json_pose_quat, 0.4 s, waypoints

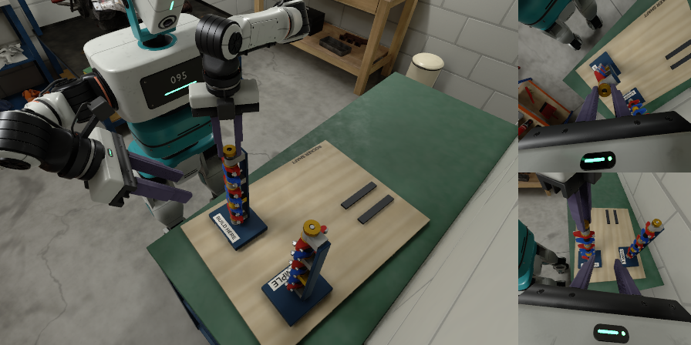R 460 -189 370, 17 65 -74, 97 -26 0, 47. L 420 -40 342, 0 0 -100, 53 85 0, 29. Base. Camera 832 -311 835, -49 43 -76, 66 76 1
{"right": {"position": [0.460, -0.189, 0.370], "rotation": [0.218, -0.740, -0.570, -0.283], "gripper": 0.047}, "left": {"position": [0.420, -0.040, 0.342], "rotation": [0.000, 0.278, 0.961, -0.002], "gripper": 0.029}, "base": [0.000, 0.000, 0.000]}

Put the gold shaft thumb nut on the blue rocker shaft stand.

{"right": {"position": [0.460, -0.189, 0.369]}, "left": {"position": [0.421, -0.040, 0.341], "rotation": [0.000, 0.332, 0.943, -0.002], "gripper": 0.041}, "base": [-0.001, 0.000, 0.000]}
